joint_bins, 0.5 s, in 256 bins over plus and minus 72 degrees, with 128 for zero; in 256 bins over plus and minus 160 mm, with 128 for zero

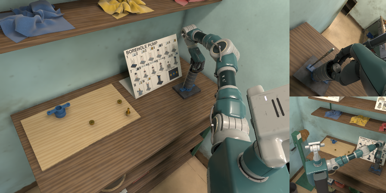R joints -2 108 -47 43 -56 108 -25, 124 -730 187, 1 0 -100, -80 59 -1, 23, tips 12 28 124, 24 66 125, 7 66 124, -10 40 63, -21 39 57. Torso joints 768. Base. Camera 340 260 886, 4 -69 -72, -98 -18 12

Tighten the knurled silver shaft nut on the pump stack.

143 150 108 178 106 88 91 57 128 128 128 128 127 128 128 128 128 128 128 128 128 128 128 128 128 128 128
